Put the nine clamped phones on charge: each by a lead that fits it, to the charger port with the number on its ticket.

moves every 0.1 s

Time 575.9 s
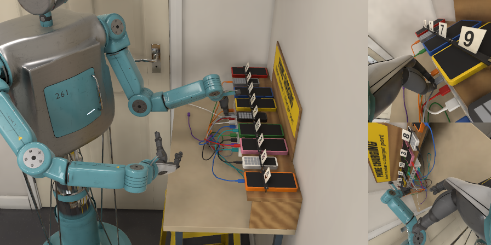C534 R486723536506480598558580513096t515488623i521606624m504606625e396702489 L541751630527596500498500400000t514464624i517449626m506456571e458726609

Lt503487496i503514494m500500497
Lt502492498i501509497m500500497
L506499498t501493498i500508497m500500497
L504500498t501492498i500510497m500500499
L502500499t502491498i502511496
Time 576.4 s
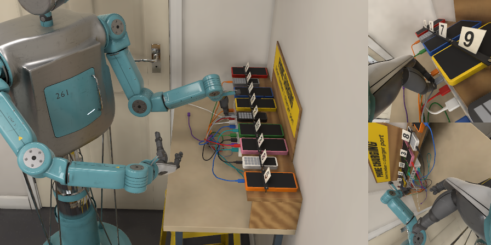C534 R486723536506480598558580513096t515488623i521606624m504606625e396702489 L541751630527596500498500400000t514464624i517449626m506456568e458726609

L503500499t502493498i502509497
hold
Lm500500501
Li501509497
Lt501494498i501507497m500500501
Lt501497499i500501499m500500503
Lt501501500i499490501m500500505
Lt501502500i498488501m500500505
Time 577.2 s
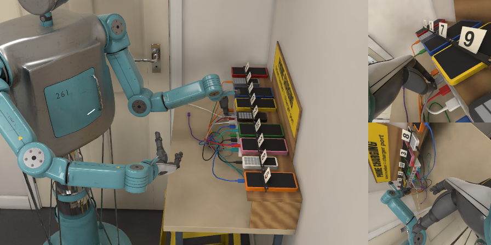C534 R486723536506480598558580513096t515488623i521606624m504606625e396702489 L541751630527596500498500400000t514466624i517448626m506457571e458726609

Li498486501
Lt501502500i498488499
Li500494497
Lt502501500
L500497502t501500500
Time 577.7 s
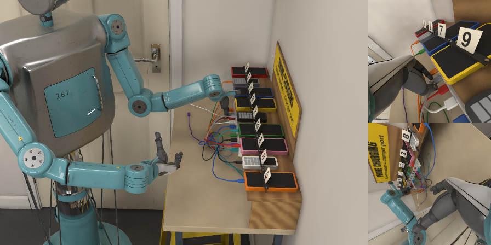C534 R486723536506479598558580513096t515488623i521606624m504606625e396702489 L542751629528596499498500400005t515468624i516439624m506456574e458726609

L498490502t501500500
L494484501i499497502
L488481501t500499500i500501502
L483482501500500499500i500504502
L479484500500500498500e486505503
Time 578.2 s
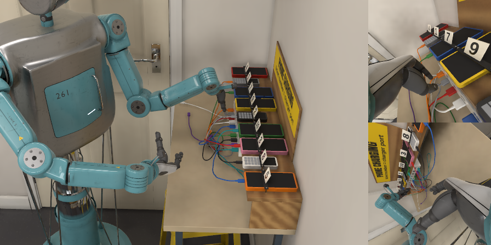C534 R486723536506479598558580513096t515488623i521606624m504606625e396701489 L537743630529596500498500400006t516468624i515436625m506456574e456727608

L479487500500500498500i500503500
L483491501
L489495501
hold
L499500500500500500500
